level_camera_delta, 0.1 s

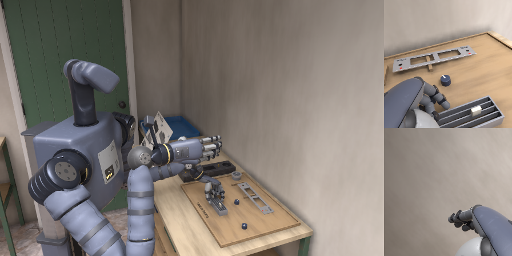R 30 363 876, 37 14 92, 93 -11 -36, 96, tips 15 -12 123, 21 106 124, 4 106 125, -13 107 122, -28 104 102. L 122 832 1231, 18 88 -45, -93 0 -36, 31, tips 15 -15 124, 15 -78 125, 6 -44 75, -10 -40 66, -22 -39 60. Base. Camera 871, 0 35 94, 100 0 0

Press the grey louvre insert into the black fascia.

R500500500 L500504500500500500495t500497500i500505500m500500500r500500500l500500500 B500500500
